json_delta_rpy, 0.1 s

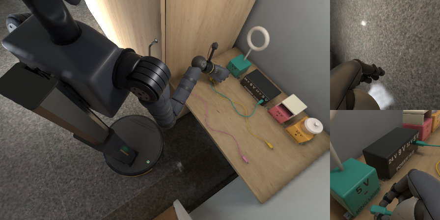R 509 -432 890, 68 -13 -72, -20 -98 0, 2, tips 16 35 124, 16 58 125, 7 45 62, -10 43 55, -22 42 51. L 118 276 640, -63 11 -77, -56 -76 35, 96, tips 15 12 123, 21 -106 124, 4 -106 125, -13 -107 122, -28 -104 102. Base. Camera -152 -387 1648, 36 18 -92, 44 -90 0

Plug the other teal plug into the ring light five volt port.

{"right": {"position": {"x": 0.7, "y": -4.3, "z": -0.1}, "rotation": {"roll": 0.0, "pitch": 0.0, "yaw": -5.2}, "grip": 0.00, "index": {"index_x": 0.1, "index_y": 1.1, "index_z": 0.5}}}
